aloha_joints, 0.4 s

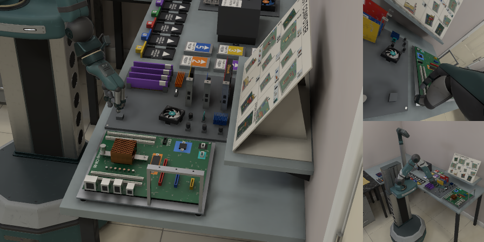R joints -54 34 125 -16 -1, 341 413 78, 1 0 -100, 58 81 1, 9, tips 15 30 124, 15 64 126, 7 43 74. Torso joints 624. Base. Camera 1638 796 1040, -79 -11 -60, -16 99 2
[-0.943, 0.586, 2.177, -0.273, -0.011, 0.09, 0.015, 0.030, 0.124, 0.015, 0.064, 0.126, 0.007, 0.043, 0.074, 0.624, 0.000, 0.000, 0.000]

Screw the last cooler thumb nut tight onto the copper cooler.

[-1.103, 0.538, 2.322, -0.358, -0.005, 0.10, 0.015, 0.029, 0.124, 0.015, 0.065, 0.126, 0.007, 0.044, 0.073, 0.624, 0.000, 0.000, 0.000]
